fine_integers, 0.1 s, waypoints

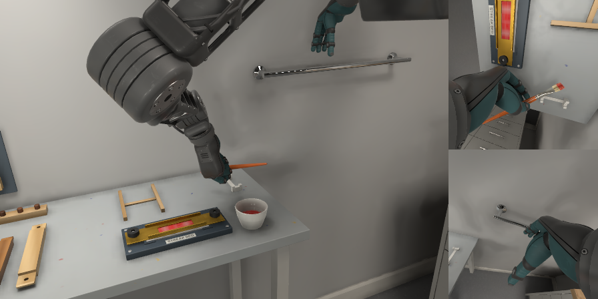R 408 -23 394, 6 12 -99, 97 -24 3, 96, tips 15 -12 123, 21 106 124, 4 106 125, -13 107 122. L 381 287 107, 53 -69 -50, 52 -21 83, 6, tips 15 -34 124, 24 -55 126, 6 -56 125, -10 -43 56. Camera -428 551 477, 89 -29 -35, -33 -94 -5
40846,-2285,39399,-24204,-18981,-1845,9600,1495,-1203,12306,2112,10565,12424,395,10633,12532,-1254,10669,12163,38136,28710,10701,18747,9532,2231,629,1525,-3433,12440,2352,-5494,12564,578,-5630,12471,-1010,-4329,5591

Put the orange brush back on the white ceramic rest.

40841,-2361,39439,-24194,-18977,-1841,9600,1492,-1200,12307,2112,10562,12425,393,10631,12533,-1256,10666,12164,41916,27396,9701,22129,7374,1690,0,1599,-4644,12053,2322,-5065,12408,548,-5000,12154,-1006,-4235,5668
